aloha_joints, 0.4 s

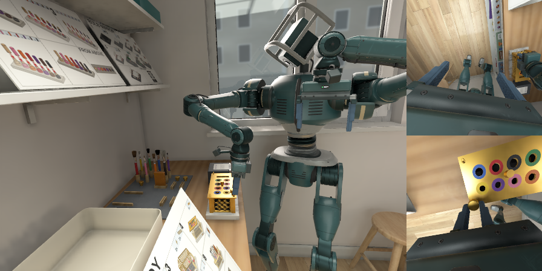R joints 90 38 -109 111 -103 78 -40, 414 -158 121, 6 -12 -99, -90 -44 0, 23. L joints 110 34 -85 105 -69 101 -107, 402 112 379, 0 0 -100, 0 -100 0, 110. Torso joints 433. Base. Camera 1068 155 517, -80 -54 -24, -55 84 -6
[1.928, 0.599, -1.487, 1.832, -1.207, 1.762, -1.859, 1.00, 1.566, 0.655, -1.900, 1.941, -1.791, 1.368, -0.700, 0.21, 0.433, 0.000, 0.000, 0.000]

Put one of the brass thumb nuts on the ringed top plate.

[1.928, 0.599, -1.487, 1.832, -1.207, 1.762, -1.859, 1.00, 1.562, 0.649, -1.902, 1.932, -1.791, 1.368, -0.703, 0.30, 0.433, 0.000, 0.000, 0.000]
